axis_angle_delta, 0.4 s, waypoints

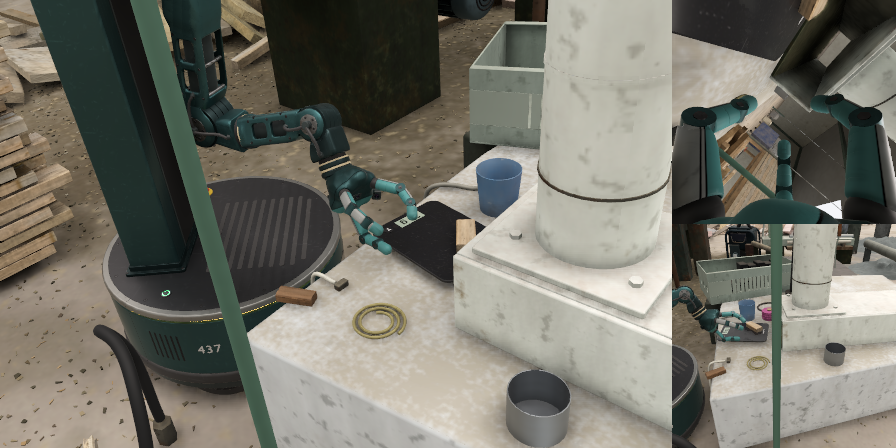R 375 -253 396, 57 -76 -32, 29 -18 94, 72, tips 0 -44 152, 38 22 152, -38 22 152. Camera 377 -1178 1033, -8 83 -55, 99 2 -12

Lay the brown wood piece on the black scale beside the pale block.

position: -3.7 -1.3 -0.2; rotation: 0.28 -0.50 -0.82 41.9; thumb: 0.0 -0.1 0.0; index: -0.1 0.0 0.0; middle: 0.0 0.0 0.0
